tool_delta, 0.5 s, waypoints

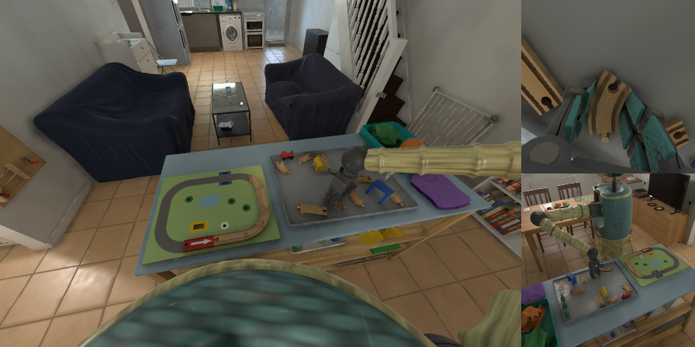R 320 634 436, 0 100 0, 84 0 55, 43. Base. Camera 660, 0 74 68, 100 0 0

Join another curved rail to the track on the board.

R504497480500500504490 B500500500
